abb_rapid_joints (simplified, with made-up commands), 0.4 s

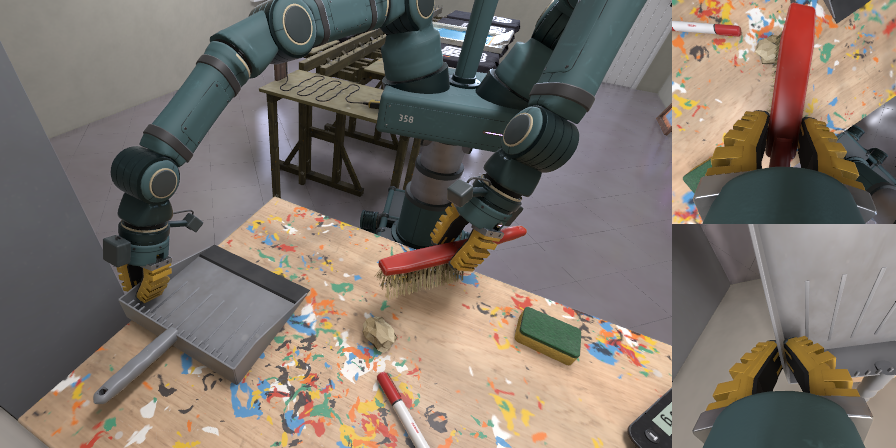R joints 28 77 5 37 -25 39 -3, 736 -465 842, 33 -8 -94, 23 97 0, 1. L joints -23 55 -17 101 33 17 105, 588 5 943, 21 -31 -93, -82 -57 0, 31. Torso joints 190. Camera 1030 -90 1323, -75 -16 -64, -26 96 7
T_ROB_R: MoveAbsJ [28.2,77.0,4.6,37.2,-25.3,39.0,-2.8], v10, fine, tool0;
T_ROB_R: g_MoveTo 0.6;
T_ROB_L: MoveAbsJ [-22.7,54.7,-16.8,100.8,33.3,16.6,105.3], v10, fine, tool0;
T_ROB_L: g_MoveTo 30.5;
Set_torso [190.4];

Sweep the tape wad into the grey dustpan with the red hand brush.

T_ROB_R: MoveAbsJ [28.2,77.1,4.6,37.2,-25.3,38.9,-2.8], v10, fine, tool0;
T_ROB_R: g_MoveTo 0.0;
T_ROB_L: MoveAbsJ [-31.1,58.4,-25.0,100.6,43.8,10.9,122.6], v100, fine, tool0;
T_ROB_L: g_MoveTo 5.1;
